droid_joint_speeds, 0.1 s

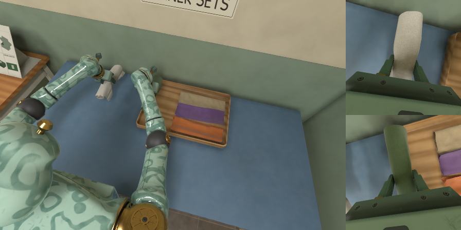R joints 69 -6 -36 54 49 -106 66, 687 -51 125, 41 -1 -91, -1 -100 1, 48. L joints 73 21 -52 66 71 -95 61, 700 200 125, 44 -1 -90, 0 -100 1, 47. Torso joints 288. Base. Camera 109 -280 874, 52 9 -85, 24 -97 5

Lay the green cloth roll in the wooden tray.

[-0.01, 0.01, 0.00, 0.01, 0.00, 0.00, 0.00, 0.61, 0.00, -0.01, 0.00, 0.00, 0.00, -0.01, 0.01, 0.62, 0.000, 0.003, -0.044, 0.01]
